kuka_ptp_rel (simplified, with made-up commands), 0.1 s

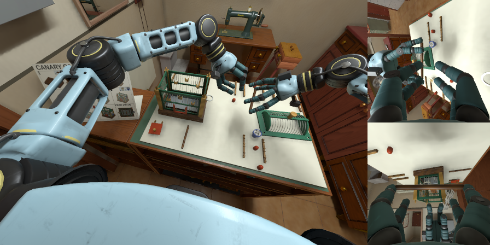R joints 98 61 -100 95 -49 57 33, 530 -165 210, 14 71 -69, -98 21 2, 112, tips 18 -68 130, 19 72 128, -19 53 135, -19 -50 136. L joints 94 17 -90 69 128 -63 -55, 528 -89 242, -11 -70 -71, 11 70 -71, 23, tips 19 20 131, 19 -19 131, -19 -20 131, -19 19 131. Torso joints 736. Base. Head 14 57. Camera 122 16 563, 52 13 -84, 24 -97 0

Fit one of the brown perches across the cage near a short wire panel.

R: PTP_REL {A1 -0.56, A2 -0.35, A3 0.47, A4 0.26, A5 0.50, A6 -0.76, A7 -0.53}
R: GRIP(109.5)
L: GRIP(22.4)
